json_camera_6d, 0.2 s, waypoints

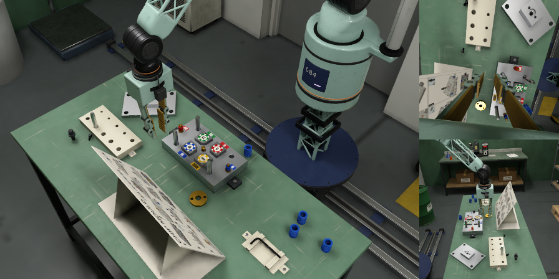R -173 -37 1417, 3 67 74, 74 -51 44, 34. Base. Camera 1198, -1 -66 -75
{"arm": {"position": [-0.173, -0.037, 1.417], "rotation": [-0.673, -0.539, 0.506, 0.739, -0.514, 0.435], "gripper": 0.034}, "base": [0.000, 0.000, 0.000]}

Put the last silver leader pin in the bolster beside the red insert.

{"arm": {"position": [-0.223, -0.056, 1.436], "rotation": [-0.673, -0.548, 0.497, 0.740, -0.509, 0.441], "gripper": 0.034}, "base": [0.000, 0.000, 0.000]}
